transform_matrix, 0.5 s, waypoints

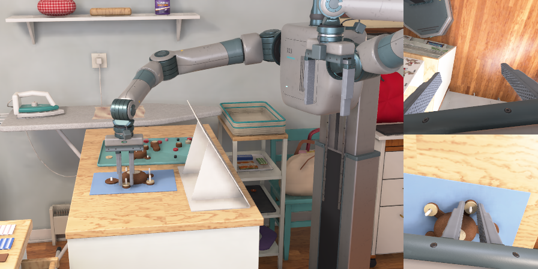R 721 -192 26, 0 0 -100, 93 -38 0, 26. L 407 456 398, 0 0 -100, 0 100 0, 128. Base. Camera 1360 1517 736, -46 -84 -29, -87 48 -1
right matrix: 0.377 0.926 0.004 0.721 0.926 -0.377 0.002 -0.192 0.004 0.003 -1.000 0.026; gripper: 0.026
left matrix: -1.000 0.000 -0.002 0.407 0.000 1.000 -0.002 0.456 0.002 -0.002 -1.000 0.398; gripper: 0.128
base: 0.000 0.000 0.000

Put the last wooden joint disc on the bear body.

right matrix: 0.376 0.926 0.007 0.721 0.926 -0.376 0.004 -0.192 0.006 0.005 -1.000 0.036; gripper: 0.039
left matrix: -1.000 0.000 -0.002 0.406 0.000 1.000 -0.001 0.456 0.002 -0.001 -1.000 0.397
